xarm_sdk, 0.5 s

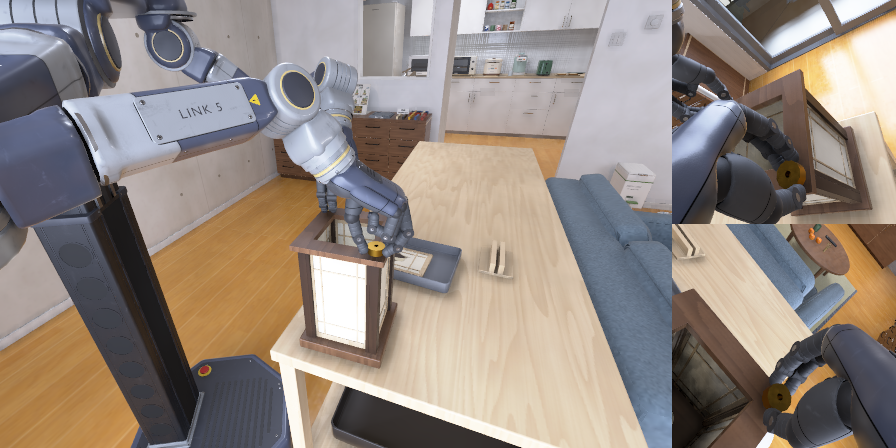R 458 -290 250, 0 1 -100, 99 -14 0, 19, tips 15 30 124, 24 64 125, 6 63 125, -10 41 57, -22 41 52. L 404 -123 250, 0 0 -100, 14 99 0, 19, tips 16 -29 124, 24 -63 125, 7 -63 125, -10 -41 56, -21 -41 51. Base. Camera 363 -698 512, 8 88 -47, 99 -11 -3
right.set_servo_cartesian([458.0, -289.9, 250.0, -179.9, -0.4, 82.2])
right.set_gripper_position(168)
right.move_thumb(15.0, 29.7, 124.5)
right.move_index(23.9, 64.1, 125.3)
right.move_middle(6.2, 63.3, 125.2)
right.move_ring(-10.2, 40.7, 57.1)
right.move_little(-21.6, 41.2, 51.7)
left.set_servo_cartesian([404.0, -122.8, 250.1, 179.7, 0.1, 172.0])
left.set_gripper_position(167)
left.move_thumb(16.1, -29.0, 124.5)
left.move_index(23.6, -62.6, 125.4)
left.move_middle(6.7, -63.2, 125.2)
left.move_ring(-9.5, -41.5, 56.4)
left.move_little(-21.4, -40.6, 51.3)
base.move(0.0, 0.0, 0.0)

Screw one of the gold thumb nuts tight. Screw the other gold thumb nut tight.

right.set_servo_cartesian([459.3, -290.0, 250.2, -180.2, 0.0, 33.0])
right.set_gripper_position(40)
right.move_thumb(15.9, 36.4, 123.1)
right.move_index(23.4, 60.4, 124.3)
right.move_middle(6.3, 60.7, 124.2)
right.move_ring(-10.2, 41.6, 56.6)
right.move_little(-21.5, 42.1, 50.8)
left.set_servo_cartesian([405.5, -123.0, 250.1, 180.0, 0.3, 122.9])
left.set_gripper_position(34)
left.move_thumb(15.0, -34.7, 122.8)
left.move_index(23.6, -59.1, 124.4)
left.move_middle(6.2, -60.0, 124.3)
left.move_ring(-10.1, -42.5, 55.7)
left.move_little(-21.4, -41.5, 51.3)
